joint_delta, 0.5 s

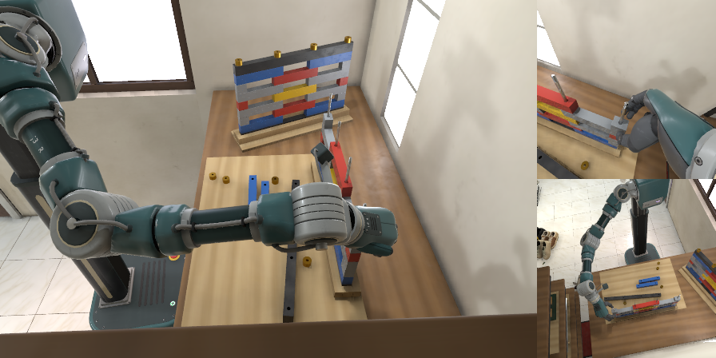R joints 42 54 -20 63 78 -63 1, 641 -439 224, 7 41 -91, 99 -14 1, 32, tips 14 23 124, 23 70 125, 7 70 125, -10 40 62, -22 39 56. Torso joints 768. Base. Camera 417 -797 743, 11 71 -70, 99 -17 -2

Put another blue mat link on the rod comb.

R525553441602367465570501t500500500i500500500m500500500r500500504l501500502 B500500500
